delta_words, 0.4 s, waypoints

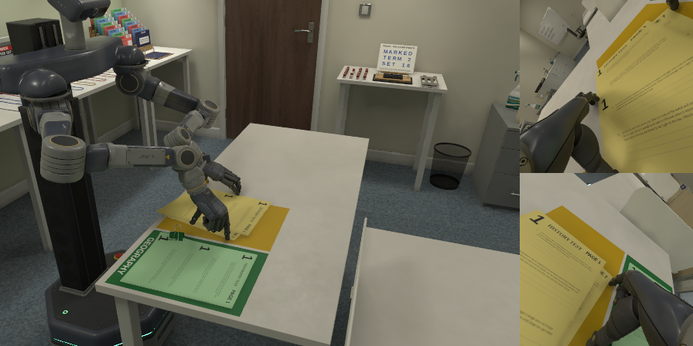R -127 707 1022, -18 98 8, 91 20 -36, 71, tips 15 -12 123, 14 105 124, 6 44 74, -9 40 66, -21 39 60. L -139 733 1280, 4 98 19, -99 1 16, 96, tips 14 37 106, 21 -130 107, 4 -130 108, -12 -131 104, -31 -125 83. Base. Camera 1490, 1 45 89, 100 -3 0

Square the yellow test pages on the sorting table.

R left 1 down 4 tipleft 1 open 1t500501500i501502500m500501500r500500499l500500500 L down 3 near 2 cw 2t502499501i500500500m500500501r500500500l500500501 B500500500
